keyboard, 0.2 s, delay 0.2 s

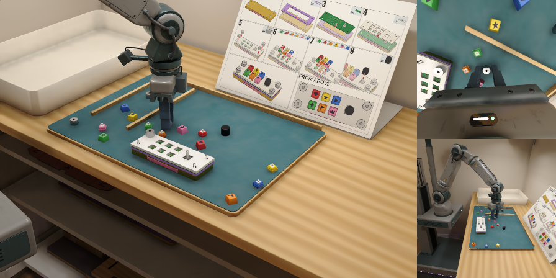R -94 622 1115, -1 100 0, 12 0 99, 26. Camera 1428, 0 52 86, 100 0 0

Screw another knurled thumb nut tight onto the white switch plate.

> x12
